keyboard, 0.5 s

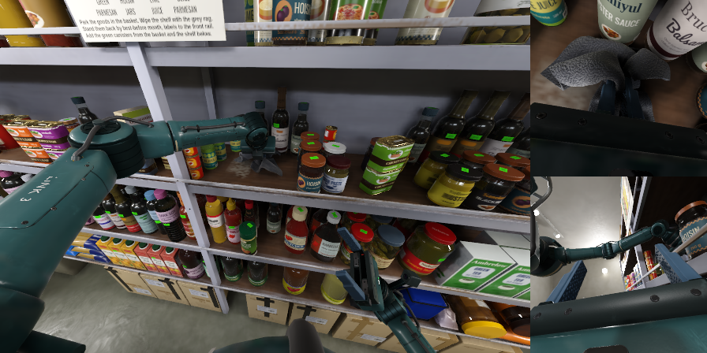R 171 356 222, -62 -75 24, 34 1 94, 100. L -15 321 595, 7 77 64, 100 -2 -10, 10. Base. Head 10 35. Camera 1440, 0 57 82, 100 0 0

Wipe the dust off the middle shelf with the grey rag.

L> a32 s20 q2 x4
